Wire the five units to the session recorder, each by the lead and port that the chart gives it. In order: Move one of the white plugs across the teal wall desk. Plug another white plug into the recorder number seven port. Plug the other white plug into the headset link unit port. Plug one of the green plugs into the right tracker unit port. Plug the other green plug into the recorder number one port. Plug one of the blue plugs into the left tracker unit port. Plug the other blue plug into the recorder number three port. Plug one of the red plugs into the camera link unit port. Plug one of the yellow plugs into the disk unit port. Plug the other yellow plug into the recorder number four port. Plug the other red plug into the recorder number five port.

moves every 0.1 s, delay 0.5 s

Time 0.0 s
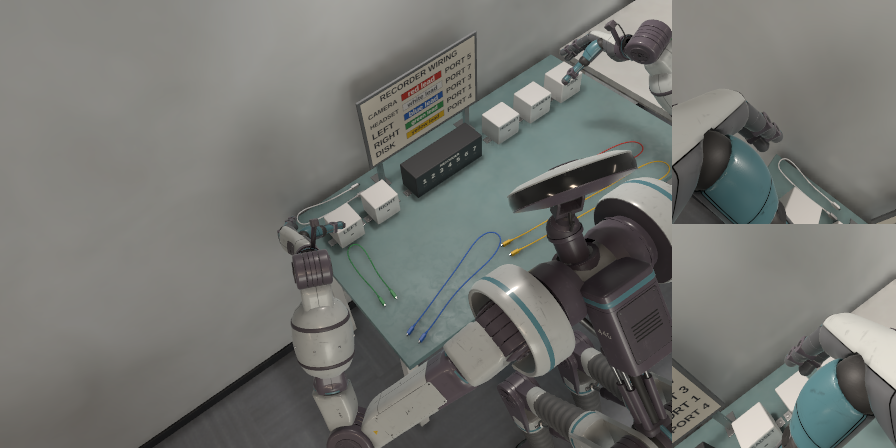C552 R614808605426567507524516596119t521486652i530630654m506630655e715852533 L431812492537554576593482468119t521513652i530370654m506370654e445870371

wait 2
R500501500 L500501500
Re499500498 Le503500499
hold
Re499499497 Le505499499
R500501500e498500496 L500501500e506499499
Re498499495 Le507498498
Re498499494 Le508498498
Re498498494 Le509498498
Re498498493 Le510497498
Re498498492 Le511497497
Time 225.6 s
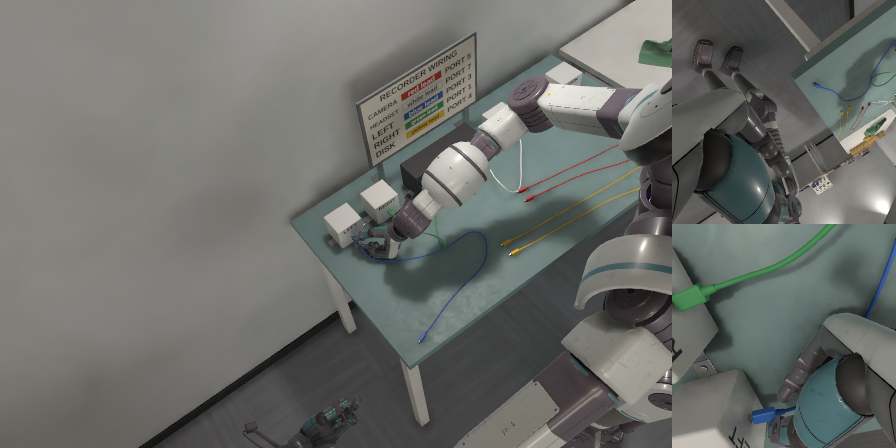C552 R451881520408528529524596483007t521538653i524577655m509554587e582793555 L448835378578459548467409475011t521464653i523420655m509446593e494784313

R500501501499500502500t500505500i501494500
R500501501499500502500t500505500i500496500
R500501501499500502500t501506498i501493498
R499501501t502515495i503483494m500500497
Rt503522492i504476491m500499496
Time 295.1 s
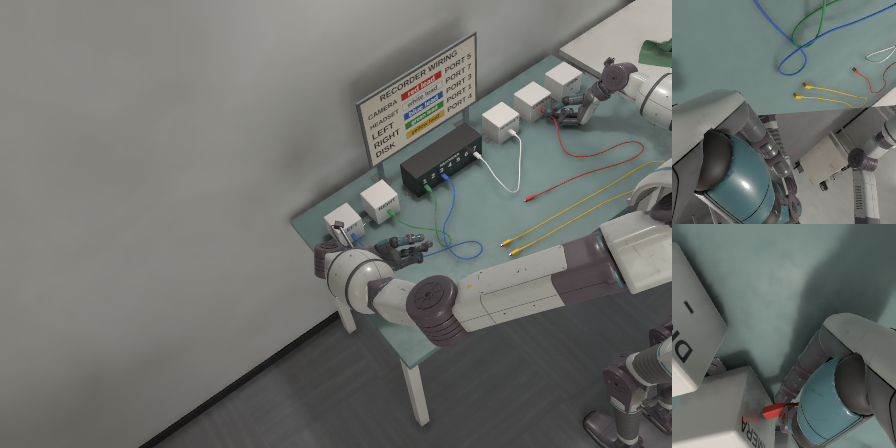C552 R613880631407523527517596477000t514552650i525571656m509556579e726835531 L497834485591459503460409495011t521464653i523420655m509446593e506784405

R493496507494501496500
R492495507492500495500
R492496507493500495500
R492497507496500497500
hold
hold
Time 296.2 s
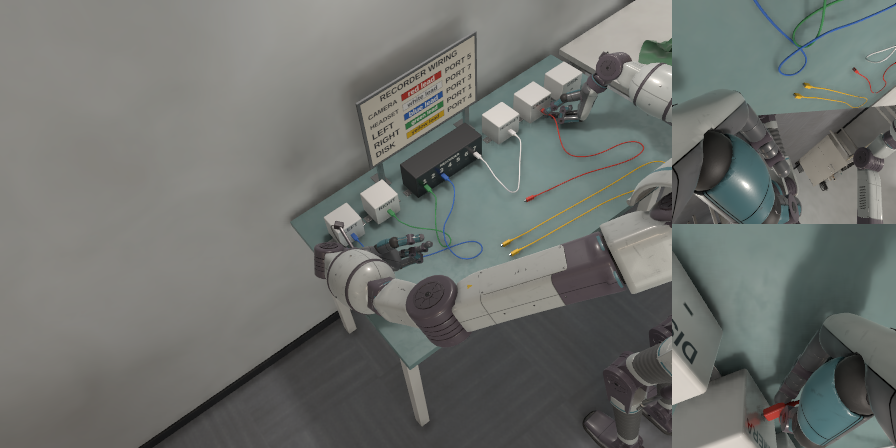C552 R613880632409534524525590465000t513553650i525571656m509556579e722832537 L497835484591459503460409495011t521464653i523420655m509446593e506784405

hold
R490498506
hold
hold
hold
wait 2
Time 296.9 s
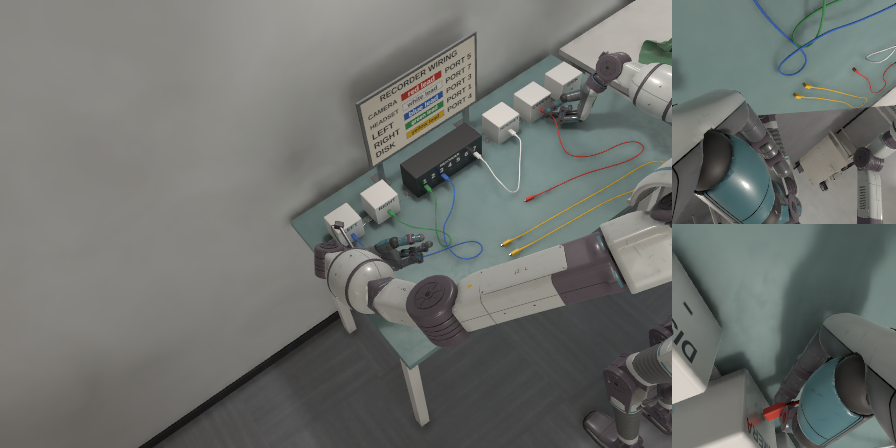C552 R613879632409534524525590465000t514553650i525571656m509556579e722832537 L497835485591459503460409495011t521464653i523420655m509446593e506784405

hold
R491497506503500497500
R491496506505500494500
R491496506506500494500
R491497506505500495500
R492497506501500501500
R493498507496501508500
R494500508494501512500
R494499507495500511500
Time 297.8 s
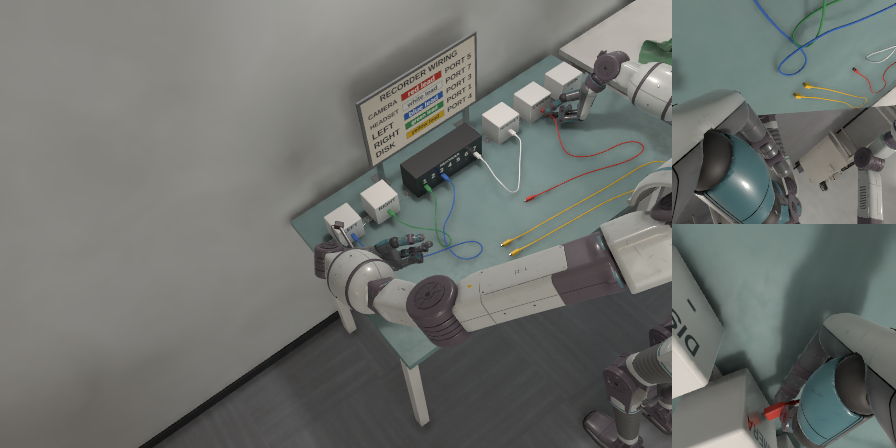C552 R612879632411538525529590468000t513554649i525572657m509556579e722832538 L497835484591459503460409495011t521464653i523420655m509446593e506784405

R493497506500500503500
R493496506505500495500e499495507
R493496506506500494500e500494507
R493497506504500497500
hold
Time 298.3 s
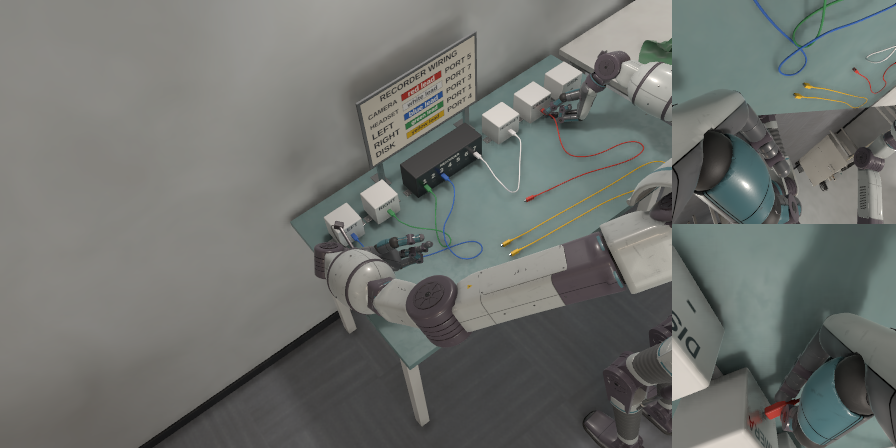C552 R612879632409534524524590464000t513555649i525573657m509556579e721832537 L497835484591459503460409495011t521464653i523420655m509446593e506784405

hold
R493497506t512522491i507460481
R492496506t512523490
Ri507459480
R492496507
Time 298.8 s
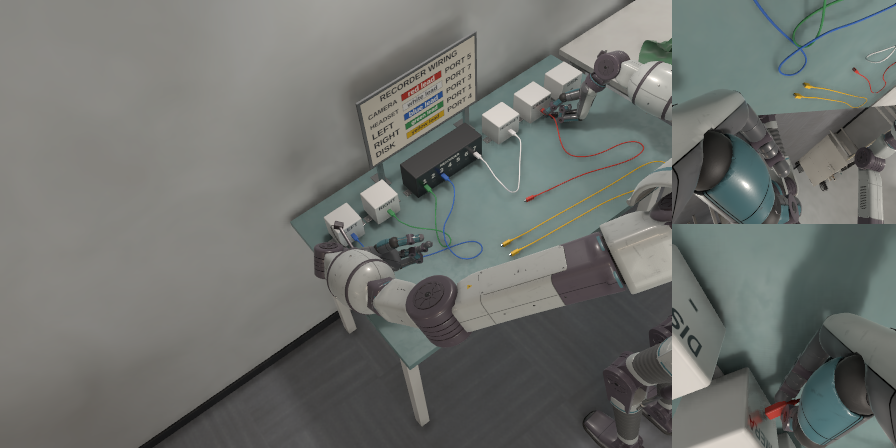C552 R612879632410536524527590467000t513555649i525573657m509556579e722831538 L497835484591459503460409494011t521464653i523420655m509446593e506784405

R492495507
hold
hold
R492495506
hold
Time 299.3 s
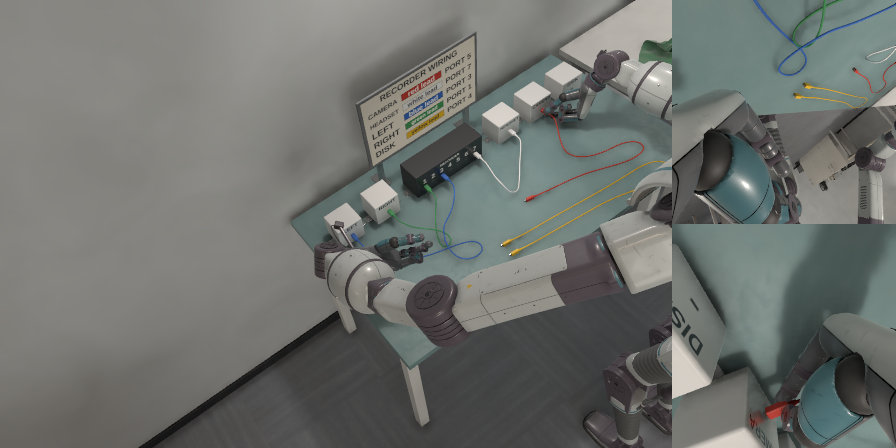C552 R612879632410537524528590467000t513555649i524573657m509556579e722831538 L497835485591459503460409495011t521464653i523420655m509446593e506784405

hold
hold
R492495507503501499500
R491495507504501498500
R491495508504500498500
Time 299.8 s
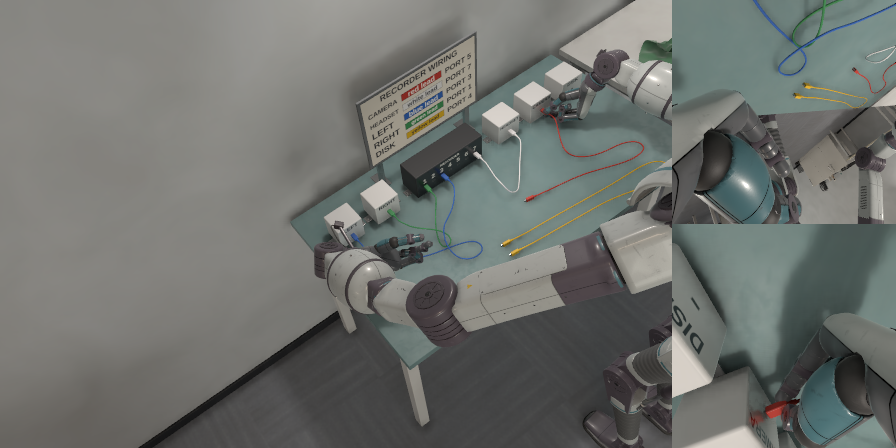C552 R612879632410537524528590466000t513555649i525573657m509556579e722831539 L497835485591459503460409495011t521464653i523420655m509446593e506784405

R491495508503500499500
R491496508503500500500
hold
hold
hold
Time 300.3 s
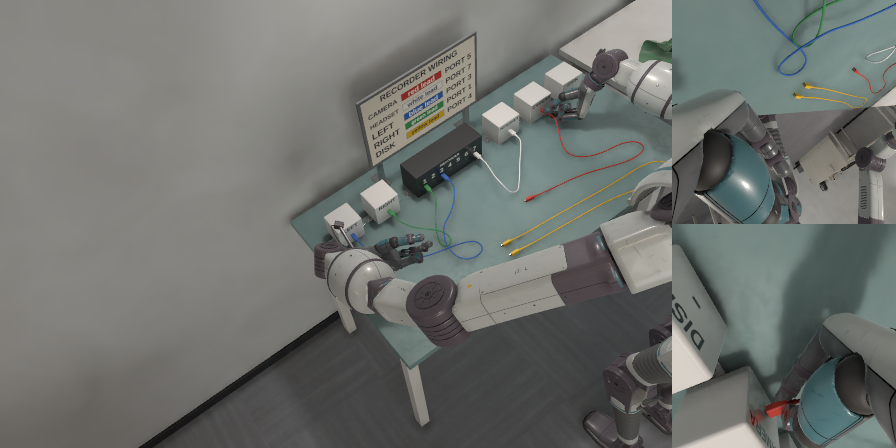C552 R612878632411539525530590468000t513556648i524574657m509556579e722831539 L497834485591459503460409495011t521464653i523420655m509446593e506784405

hold
R492497508499501505500
R492497509497501508500
R492497509497500508500
R492497508
R492495506504500498500
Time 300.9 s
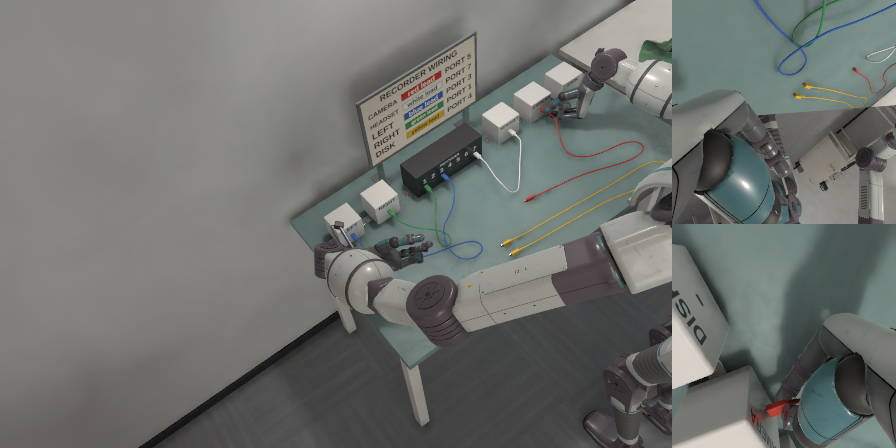C552 R612878632412540525532590469000t513556648i524574657m509556579e722831539 L497834484591459503460409495011t521464653i523420655m509446593e506784405

R492494506508500492500
R492494505509500491500
R493495505507500493500
R494496506502500500500
R495496507498501506500
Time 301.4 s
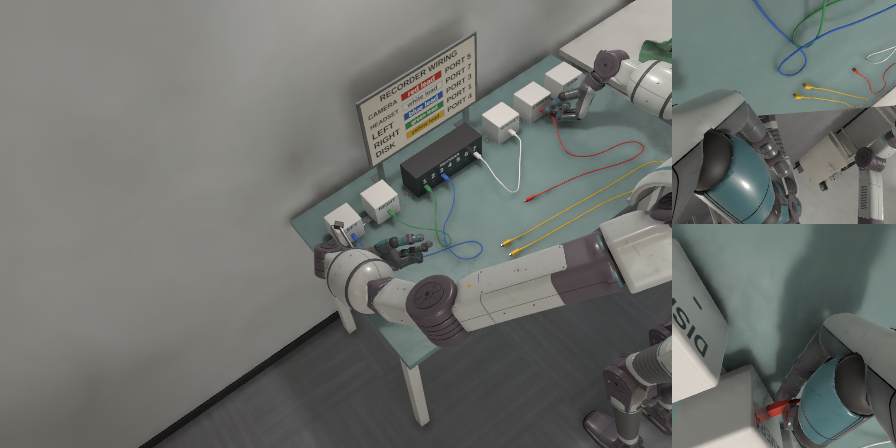C552 R611879633409535523525590464000t512557648i525574657m509556579e721831539 L497835485591459503460409495011t521464653i523420655m509446593e506784405

R495496507499501506500
R494496506501500503500
hold
hold
R496497504t512519492i506461482
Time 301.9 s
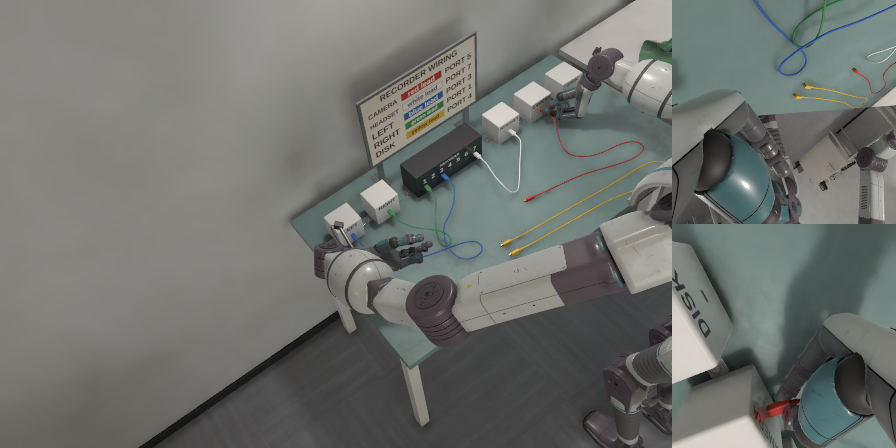C552 R611879633413542526534589470000t512556648i525574657m509556579e721830540 L497835485591459503459409495011t521464653i523420655m509446593e506784405

R498498501t512515495i506465485
R499498500501500501500t511512496i504468487
R500499498t511511497i505470489
Rt510510497i503473490
Rt510511497i504475491
R499498499t510511497i504477492
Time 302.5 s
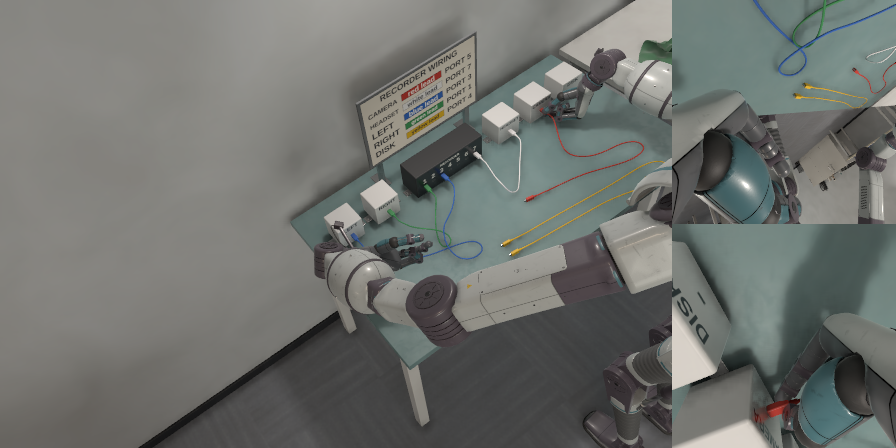C552 R611879633412539526531590469000t512556648i525574657m509556579e721831539 L497835485591459503460409495011t521464653i523420655m509446593e506784405

Rt510511497
R499498500t507508498i503483494
R498497501t502503499i501494498
R498497502t499500500i500501500
R499497502t500499500i499500500
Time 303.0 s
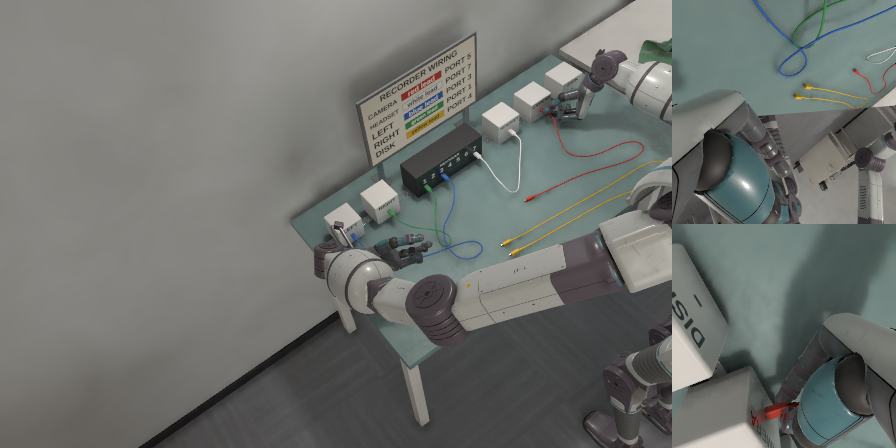C552 R612879633411538526530590469000t513552650i524572656m509556579e722831538 L497835485591459503459409495011t521464653i523420655m509446593e506784405

R500497501i499499499
R502497501t501498500i500499499
R504498501t500497500i500501499
R506498501t503491501i500504498m500499503
R507498500t505487503i499507498m500497505
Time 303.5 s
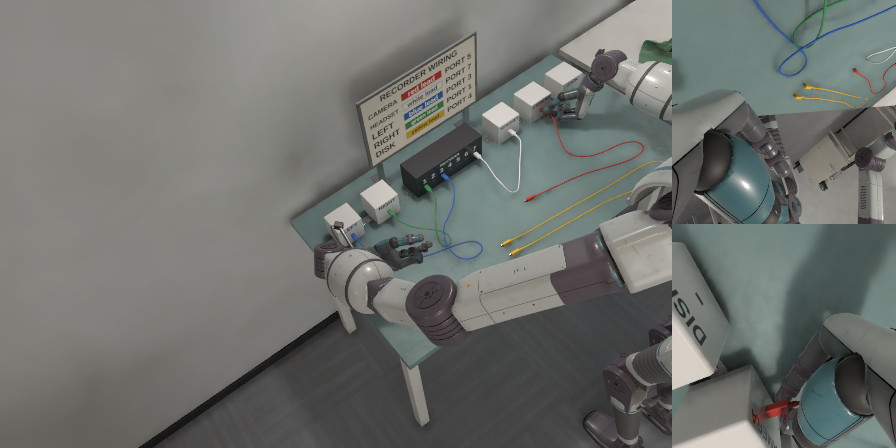C552 R611879633411538526530590469000t512552650i524575657m509556579e722831538 L497835485591459503459409495011t521464653i523420655m509446593e506784405

R510498500t506489503i499506498m500499509
R514497500t505493502i500502499m500501506e514497500
R517492499t503498500i500499500m500500504
R518487498t502499500i500498501m500500503
R520483495502499498500i500498501
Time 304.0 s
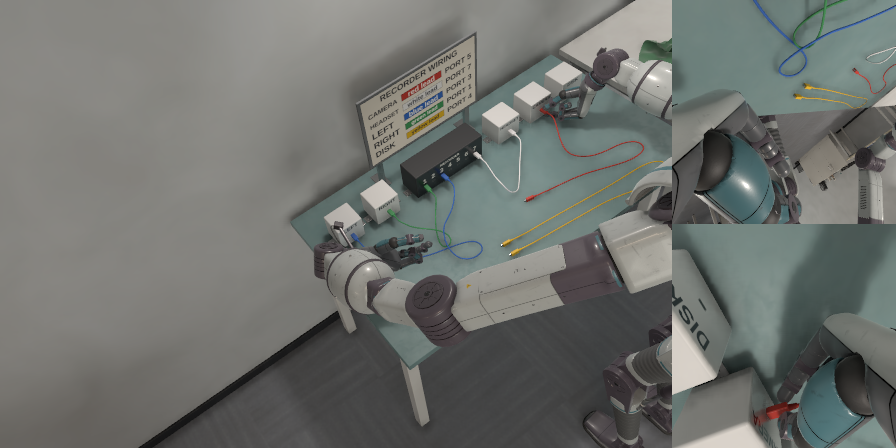C552 R613878633411538526530590469001t515545651i524579655m509555581e723831538 L497835485591459503459409495011t521464653i523420655m509446593e506784405

R521479492504499496500m500500503
R521476488507498493500m500500503
R521476484509497491500
R522476482511496489500
R522476482511496488500
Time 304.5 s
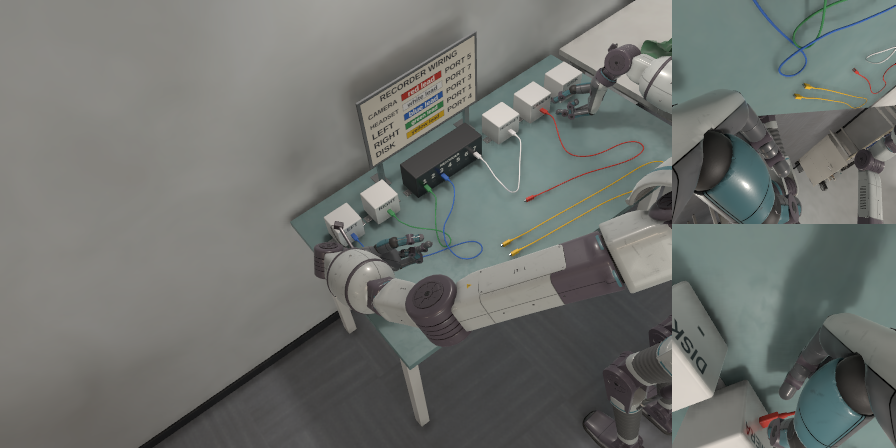C552 R622874632412539526530590470011t521536653i523582655m509554589e730830537 L497835485591459503459409495011t521464653i523420655m509446593e506784405

R521477482511497488500e519496492
R518479483510497490500e508507485
R513485487508497492500e502510485
R509490493505498495500e500507490
R504495498503500498500e499504496
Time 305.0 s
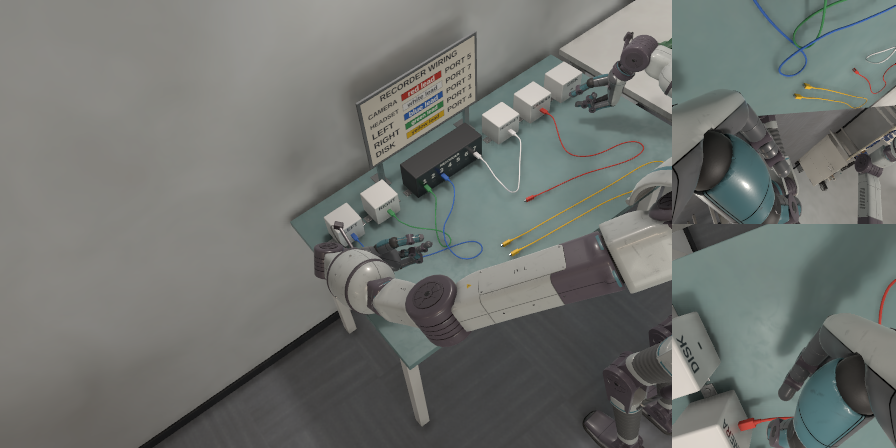C552 R634862624417548529546588486011t521536653i523581655m509554593e745826535 L497835485591459503459409495011t521464653i523420655m509446593e506784405

R501500499e499502499
Re499501500
R499498501500500500500
Rt500501500i500498500
R498501497501498500500t500502500i500496499e497504495
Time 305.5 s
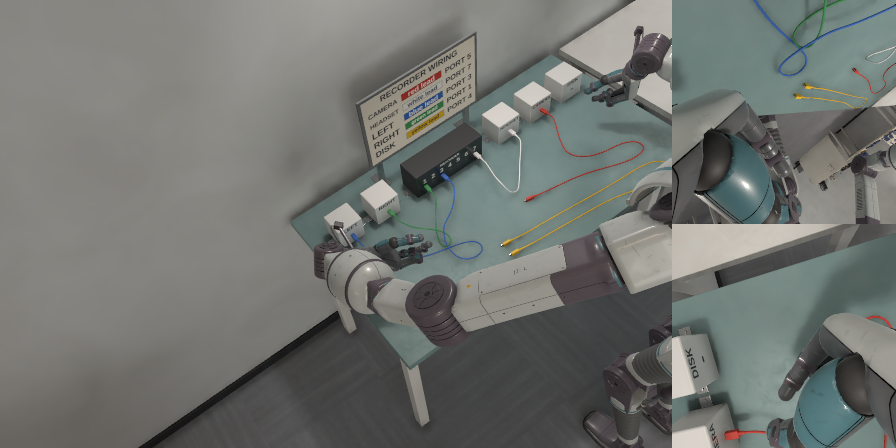C552 R642853618424555534559581500011t521536653i523581655m509554593e751827530 L497835485591459503459409495011t521464653i523420655m509446593e506784405

R496501493503496500500t501507499i501492498m500501497e496509490
R492503486505494500500t501500500i500499500m499501500e496512484
R489506480507492499500t500499501i500503501e500510483
R485505475509489499500m500500502e507505485
R483507471510487499500t500499500e512502486
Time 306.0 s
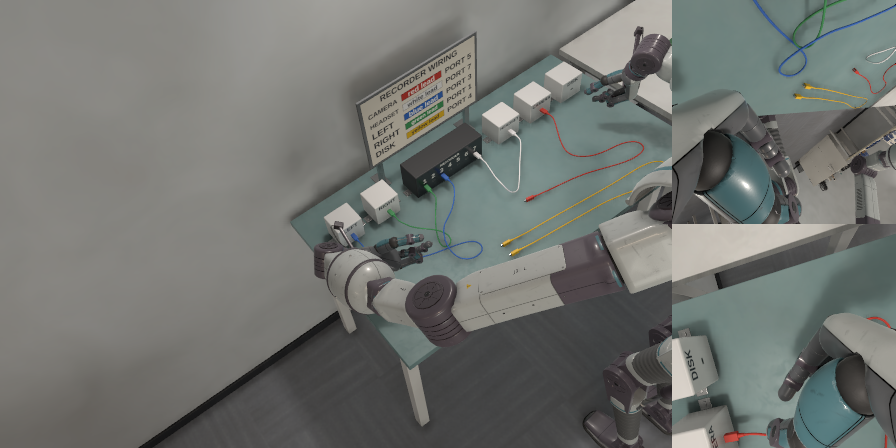C552 R642853618424556534559581500010t521537653i523579655m509554593e751827529 L497835485591459503459409495011t521464653i523420655m509446593e506784405

R483508468511486500500e514502486
R482506469511486500500e513501487
R482507468511486500500e512500488
R482505469512485500500
R482506468511485500500
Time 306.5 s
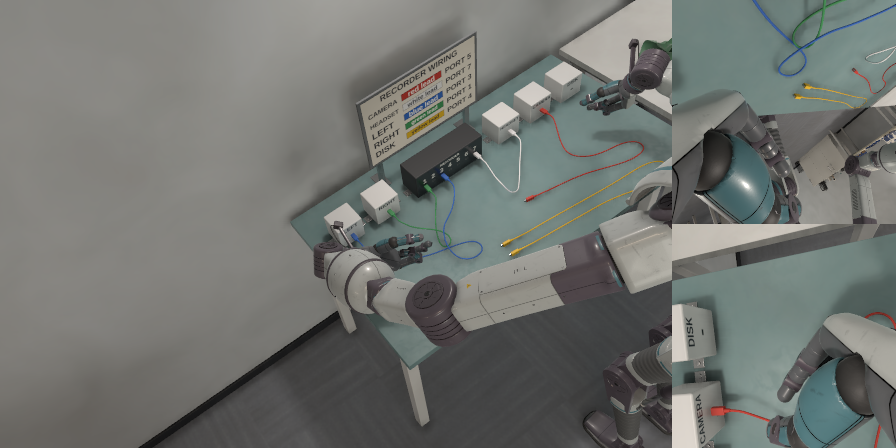C552 R636856608420553528559578519009t522538654i524578655m508555593e751832522 L497835485591459503459409495011t521464653i523420655m509446593e506784405

R482504469511486500500
R482503469511486500500e507499494
R482503469511486500500e507498496
R482502469511486500500
R482501469511485500500
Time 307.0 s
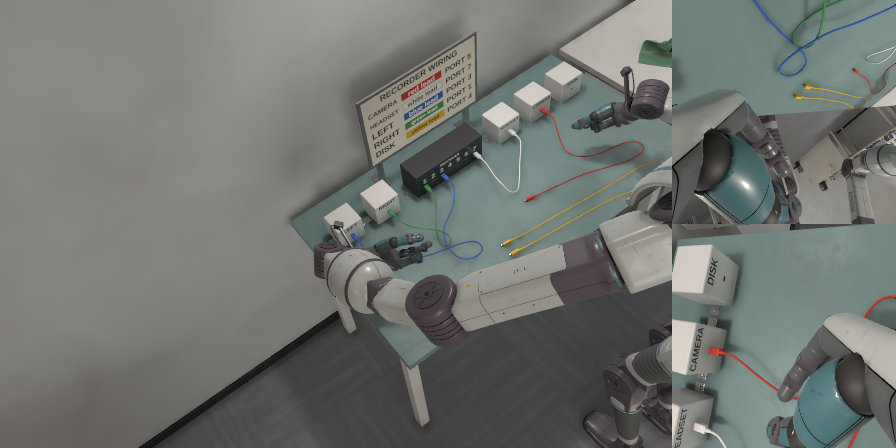C552 R625859590415550516550570550009t522537653i524579655m509555593e757832516 L497835485591459503459409495011t521464653i523420655m509446593e506784405

R482502469511485500500
R482502470511486500500e501499500
R482501470511486500500
R482500470511486499500
R481500469510485499500
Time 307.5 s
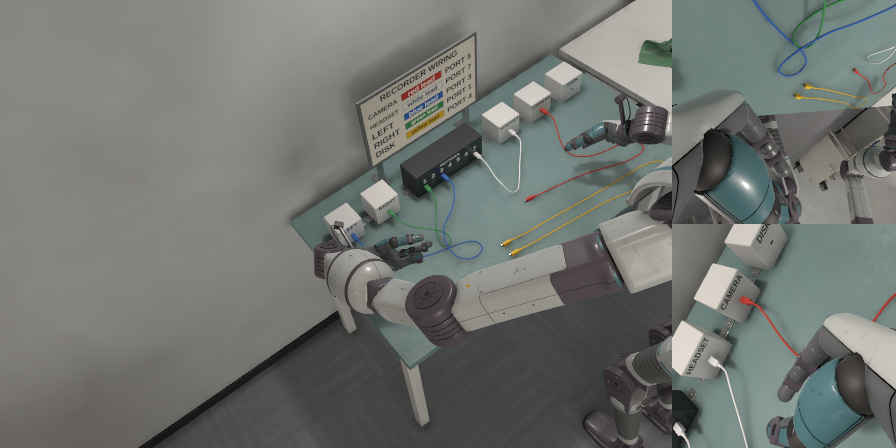C552 R615860573413549504534556575009t522537653i524579655m509555593e760832512 L497835485591459503459409495011t521464653i523420655m509446593e506784405

R481500470510485500500e497499505
R482501470511486500500e497499505
R482503469511486500500
R481506469510486500500
R481509469509487500500
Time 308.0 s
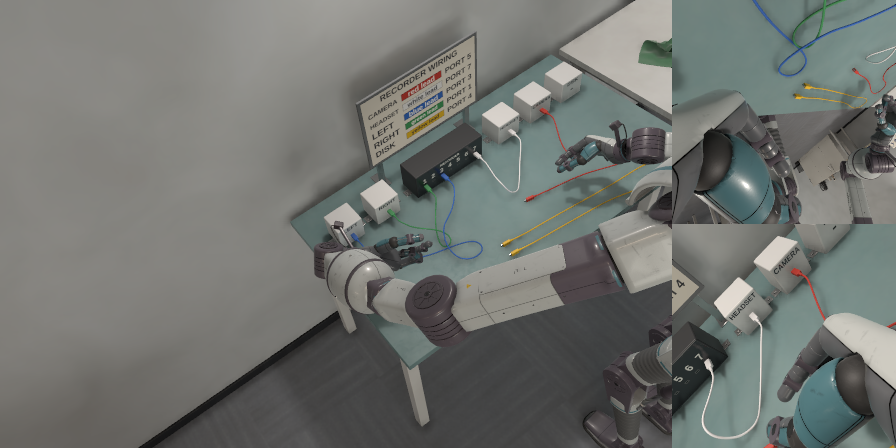C552 R605860556415551491513538592009t522537653i524579655m509555593e760833511 L497835485591459503459409495011t521464653i523420655m509446593e506784405

R480513468508489500500e488507497
R480517466507489500500e486509496
R480519466507490499500e486510494
R481519467507490499500
R483515472507491500500
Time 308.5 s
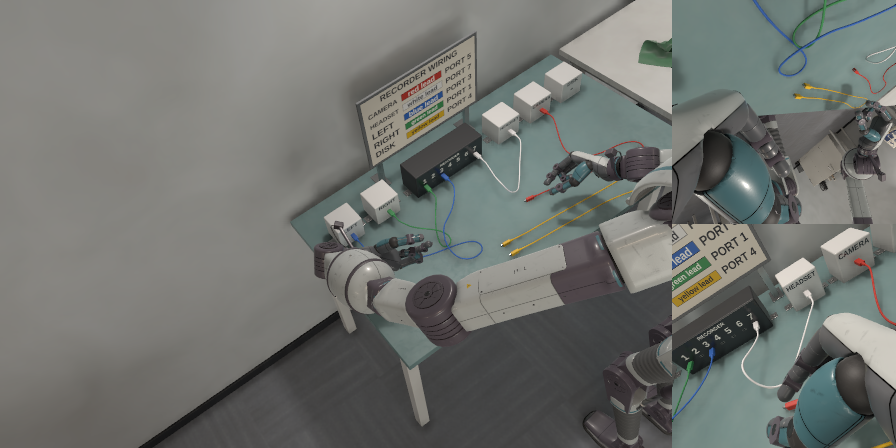C552 R593863537420556479486517598009t522537653i524579655m509555593e755835512 L497835485591459503459409495011t521464653i523420655m509446593e506784405

R486514476505493500500
R490510483504495500500
R494505490502496500500
R498503496501498500500
hold
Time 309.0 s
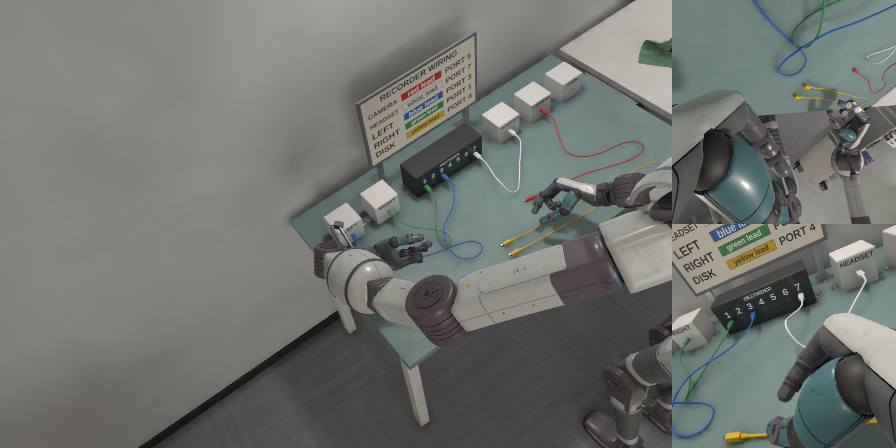C552 R584871521425560473470505595009t522537653i524579655m509555593e749839510 L497835485591459503460409495011t521464653i523420655m509446593e506784405

hold
R500500500
R499500500
R495502500e495501503
R489503500
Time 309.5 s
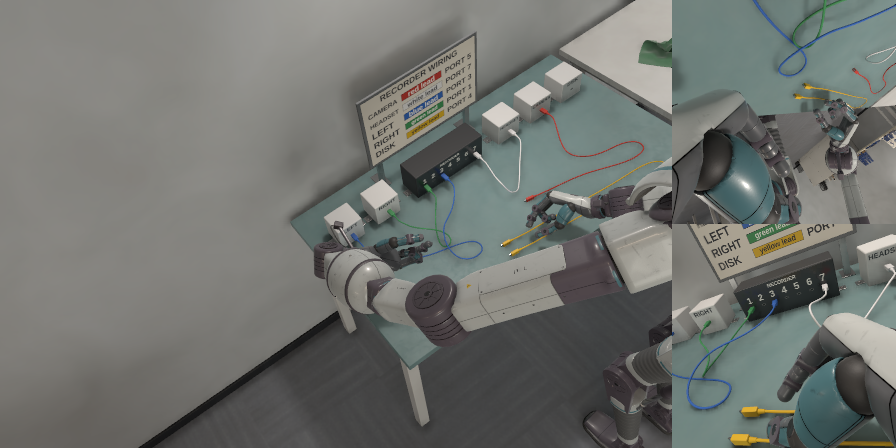C552 R580875514427562471463500593009t522537653i524579655m509555593e745841507 L497835485591459503459409495011t521464653i523420655m509446593e506784405

R481506499
R474509498
R470510498
R472510499500499500500e472508501
R478511500e478505502
R486512501e486504498
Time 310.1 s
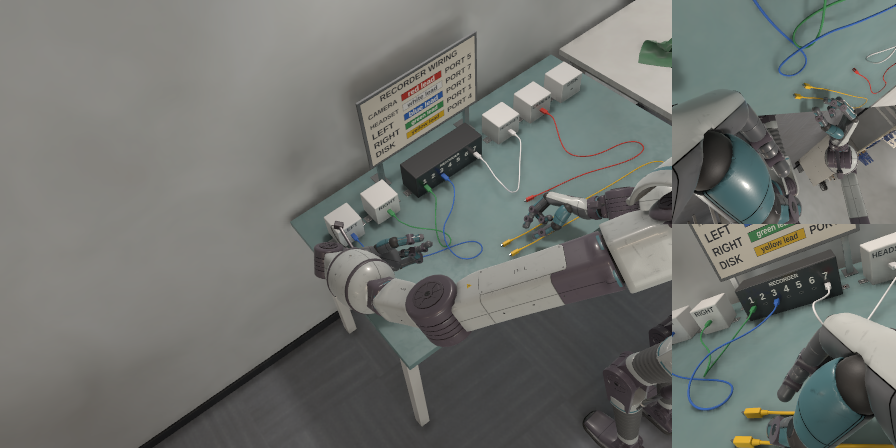C552 R577876514427562471463500593009t522537653i524579655m509555593e743842508 L497835485591459503459409495011t521464653i523420655m509446593e506784405

R494511500e493503495
R499512499e498502495
R500509500
R500506500
R500506500t497500500
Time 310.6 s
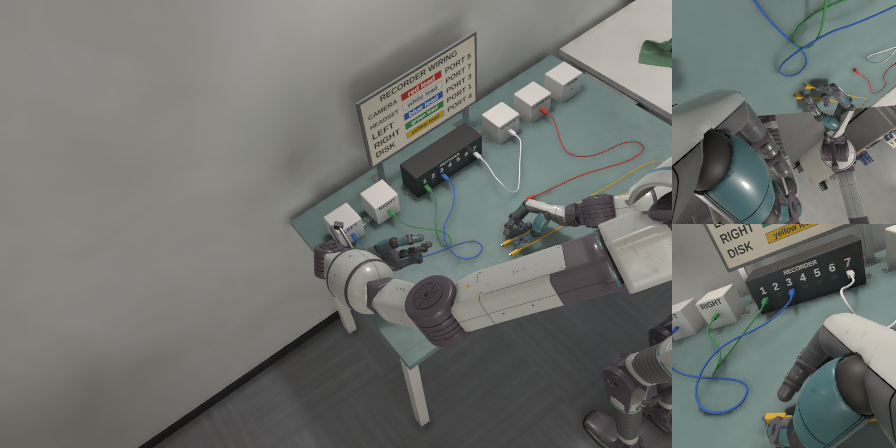C552 R562883513427562470462500592009t522537653i524579655m509555593e727847507 L497835485591459503459409495011t521464653i523420655m509446593e506784405

Ri499500500
Rt496500501
Rt495499501
Rt496500500i499498500
Rt497504500i500495500
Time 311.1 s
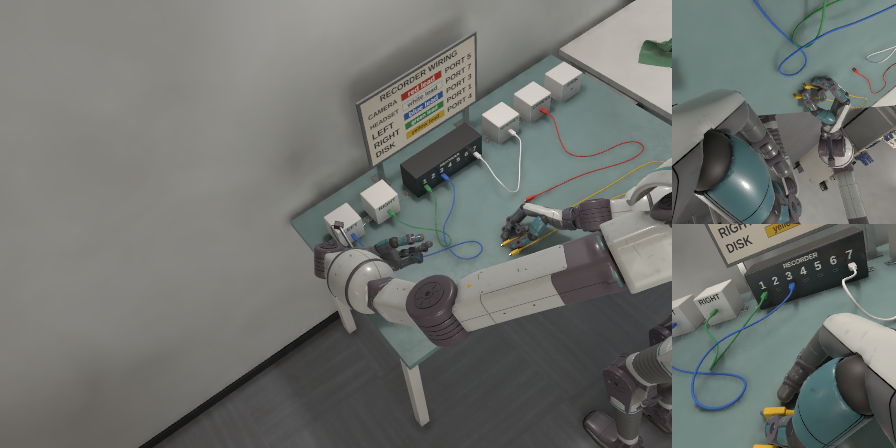C552 R562885513427561470462500592008t524538653i524578655m509555593e727847506 L497835485591459503460409495011t521464653i523420655m509446593e506784405

Rt497506500i500494500
Ri500493499
Rt497508499i501492499
Rt497508499i501492499
Rt496507499
Rt496504498i500497499
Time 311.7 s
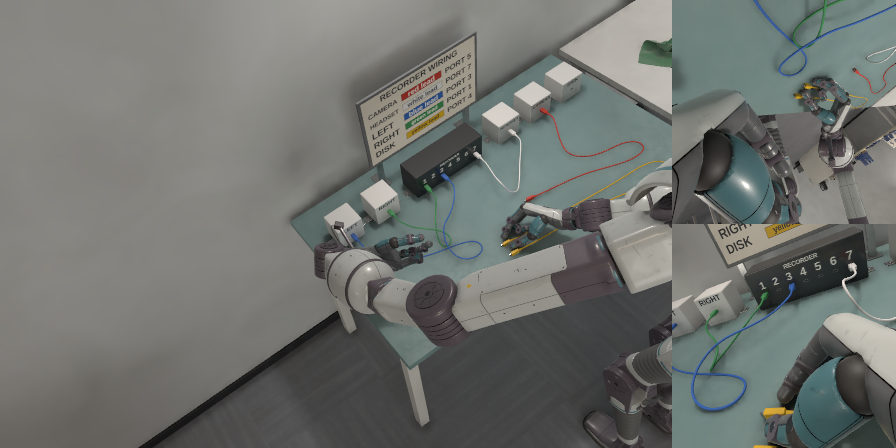C552 R562885513427561470462500592007t524538654i524577656m509555593e727847506 L497835485591459503459409495011t521464653i523420655m509446593e506784405

Rt497509496i501492497m500500497
Rt497515495i502487495m500499496
Rt498515495i502486495m500499496
Rm500500496
Rt497514495m500500496
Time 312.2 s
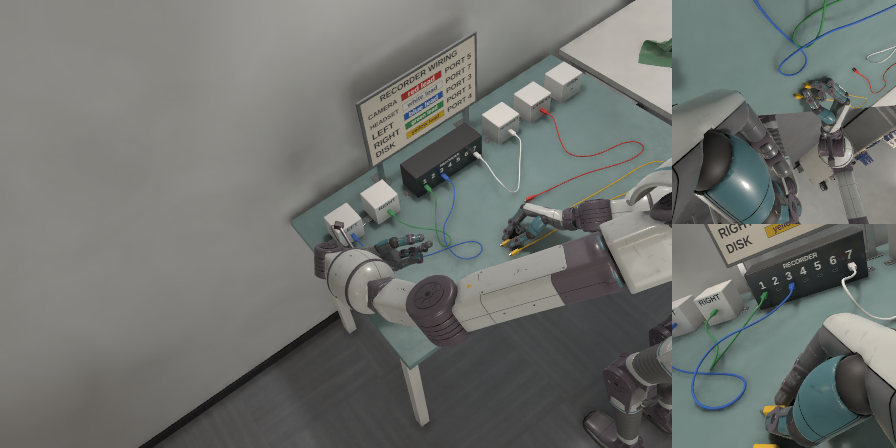C552 R562886513427561470462500592000t526544655i525571656m509555593e727848505 L497835485591459503460409495011t521464653i523420655m509446593e506784405

Rm500500496
hold
Rm500500496
R501502500
R500498500m500500496
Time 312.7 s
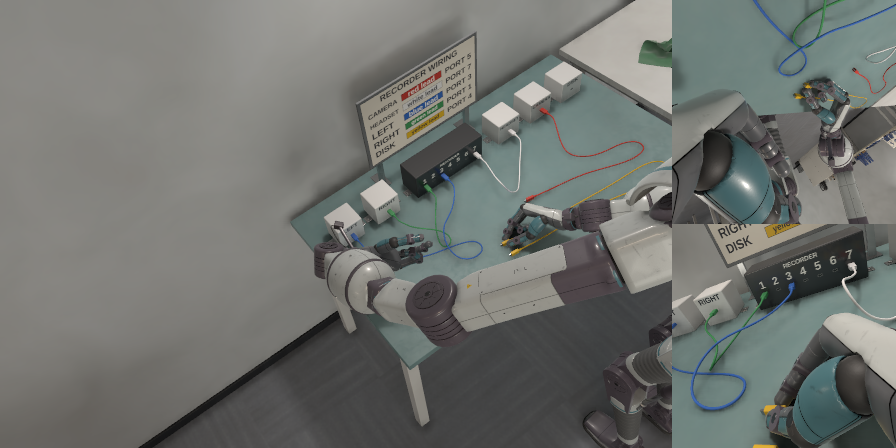C552 R562886513427561470462500592000t526546653i525570655m509554587e727848505 L497835485591459503460409495011t521464653i523420655m509446593e506784405

R500490501499501499500
R499479502499501500500t499512496i502488496m500501498
R498468505498501500500t500507498i501493498m500502499e499495513
R498461508496502500500t500506498i501494498e497494517
R499455514494504501500i501493497e497494517
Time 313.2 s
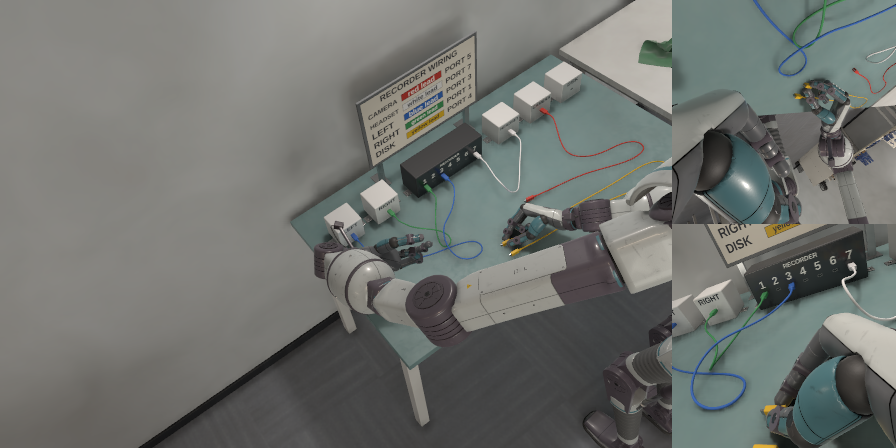C552 R562886513427561470462500592000t525546653i525570655m509554582e727848505 L497835485591459503459409495011t521464653i523420655m509446593e506784405

R501455518493506501500t500508498i501491497e498494516
R505455522491507502500t501510497i502490497e500493515
R510458526489508502500t501512497i502489497e504493513
R516462531488509502500t501513496i502488496e508493513
R518464535487510502500t501514496i502486495e510493513
